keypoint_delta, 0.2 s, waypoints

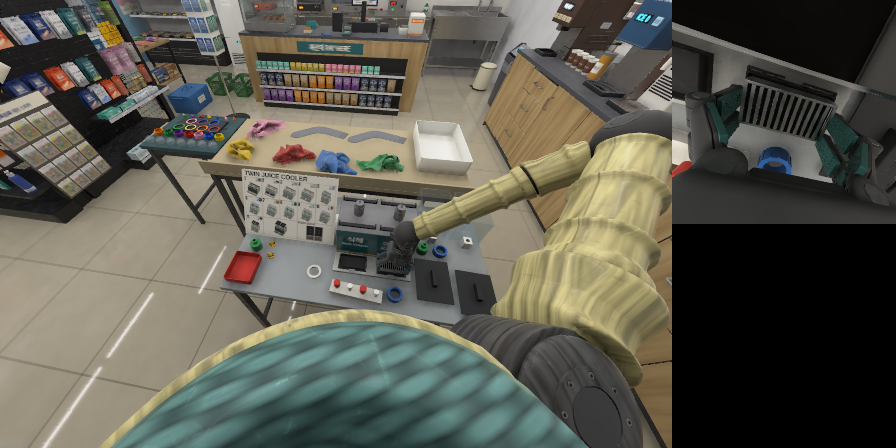R 227 805 441, -1 100 4, 99 1 -15, 99. Base. Head -21 50. Camera 851, 0 77 64, 100 0 0

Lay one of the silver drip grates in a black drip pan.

R499508506513502490491498494 B500500500 E500500
